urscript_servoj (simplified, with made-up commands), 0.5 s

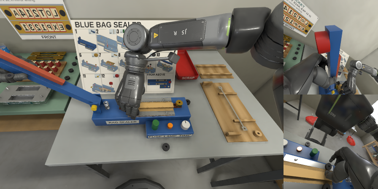R joints 122 15 -112 89 -31 81 78, 394 -4 87, 0 0 -100, -95 32 0, 18, tips 15 24 124, 16 70 125, 7 43 74, -9 40 66, -21 39 59. L joints 98 97 -83 117 164 -36 11, 433 269 242, -3 -99 -17, -100 3 0, 16, tips 15 -25 124, 15 -66 126, 6 -45 62, -10 -43 55, -22 -41 51. Torso joints 172. Base. Head -4 40. Camera 167 -4 447, 63 -6 -77, -7 -100 1
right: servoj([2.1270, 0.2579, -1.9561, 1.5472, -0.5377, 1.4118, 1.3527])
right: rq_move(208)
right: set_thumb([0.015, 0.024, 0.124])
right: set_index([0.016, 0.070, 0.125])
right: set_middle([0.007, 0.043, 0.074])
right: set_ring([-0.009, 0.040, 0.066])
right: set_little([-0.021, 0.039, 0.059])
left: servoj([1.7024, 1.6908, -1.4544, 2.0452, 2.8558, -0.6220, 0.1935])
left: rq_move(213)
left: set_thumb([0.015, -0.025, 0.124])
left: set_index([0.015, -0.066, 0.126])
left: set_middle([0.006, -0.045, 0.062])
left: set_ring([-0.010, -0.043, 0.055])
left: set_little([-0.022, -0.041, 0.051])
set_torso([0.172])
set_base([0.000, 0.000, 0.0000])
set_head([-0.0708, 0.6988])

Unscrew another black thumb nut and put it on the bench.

right: servoj([2.4730, 0.4358, -2.2936, 2.0230, -0.5163, 0.4757, 2.3148])
right: rq_move(209)
right: set_thumb([0.015, 0.023, 0.124])
right: set_index([0.015, 0.070, 0.125])
right: set_ring([-0.010, 0.040, 0.066])
left: servoj([1.7036, 1.6928, -1.4540, 2.0418, 2.8582, -0.6278, 0.1929])
left: rq_move(252)
left: set_thumb([0.017, -0.040, 0.121])
left: set_index([0.017, -0.051, 0.122])
left: set_little([-0.021, -0.041, 0.051])
set_base([0.000, 0.000, -0.0001])
